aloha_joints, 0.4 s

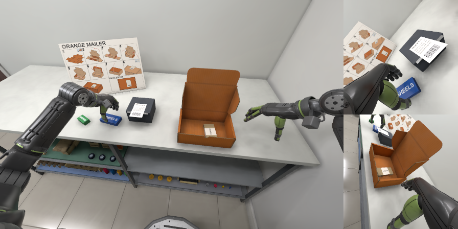R joints 34 50 -12 104 75 -88 -19, 478 -294 916, -1 1 -100, 71 71 0, 96, tips 15 -14 122, 21 107 124, 4 108 124, -13 108 121, -28 105 101. L joints 31 50 -19 100 47 -76 9, 533 357 860, 2 9 -100, -99 17 0, 65, tips 16 -6 125, 21 -86 125, 4 -87 125, -13 -88 121, -27 -89 109. Torso joints 368. Base. Head 7 46. Camera 102 10 1338, 69 8 -72, 12 -99 0
[0.548, 0.875, -0.332, 1.750, 0.814, -1.327, 0.165, 0.68, 0.016, -0.006, 0.125, 0.021, -0.086, 0.125, 0.004, -0.087, 0.125, -0.013, -0.088, 0.121, -0.027, -0.089, 0.109, 0.596, 0.865, -0.210, 1.810, 1.300, -1.529, -0.338, 1.00, 0.015, -0.014, 0.122, 0.021, 0.107, 0.124, 0.004, 0.108, 0.124, -0.013, 0.108, 0.121, -0.028, 0.105, 0.101, 0.368, 0.000, 0.000, 0.000, 0.120, 0.799]

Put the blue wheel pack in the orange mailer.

[0.536, 0.857, -0.345, 1.740, 0.790, -1.306, 0.169, 0.71, 0.015, -0.005, 0.124, 0.021, -0.088, 0.125, 0.004, -0.088, 0.125, -0.013, -0.088, 0.121, -0.027, -0.090, 0.109, 0.596, 0.865, -0.210, 1.810, 1.300, -1.529, -0.338, 1.00, 0.015, -0.014, 0.122, 0.021, 0.107, 0.124, 0.004, 0.108, 0.124, -0.013, 0.108, 0.121, -0.028, 0.105, 0.101, 0.368, 0.000, 0.000, 0.000, 0.120, 0.799]
